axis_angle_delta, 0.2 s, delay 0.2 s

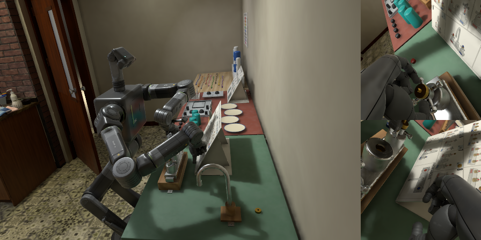R 419 -202 125, 0 0 -100, -2 100 0, 23, tips 16 21 107, 16 73 108, 6 44 74, -10 40 66, -21 39 60. L 287 -39 135, 1 0 -100, -1 -100 0, 19, tips 17 -23 106, 17 -70 108, 7 -44 74, -10 -41 65, -21 -39 58. Base. Camera 609 -1231 747, -21 91 -36, 98 19 -11

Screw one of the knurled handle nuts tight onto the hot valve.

right position: 0.0 0.0 0.0; gripper: 2.3; thumb: 0.0 -0.1 0.0; index: 0.0 0.0 0.0; middle: 0.0 0.0 0.0; ring: 0.0 0.0 0.0; little: 0.0 0.0 0.0
left position: 0.2 -0.2 -0.1; rotation: 0.00 0.00 1.00 51.3; gripper: 1.9; thumb: 0.0 0.0 0.0; index: 0.0 0.0 -0.1; middle: 0.0 0.0 0.0; ring: 0.0 0.1 0.1; little: 0.0 0.0 0.2
base: 0.0 0.0 0.0
